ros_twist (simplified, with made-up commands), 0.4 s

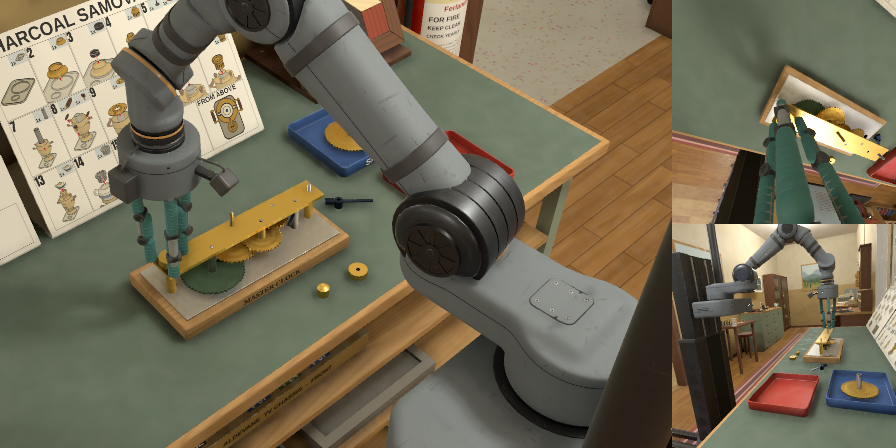R 605 96 99, 0 0 -100, 92 -38 0, 35. Base. Camera -181 618 1017, 50 -54 -67, -70 -71 5

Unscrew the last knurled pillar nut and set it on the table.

twist: {linear: {x: 0.000, y: 0.002, z: -0.001}, angular: {x: 0.00, y: 0.00, z: -2.23}}
gripper: {position: 0.035}
cmd_vel: {linear: {x: 0.000, y: 0.000}, angular: {z: 0.000}}
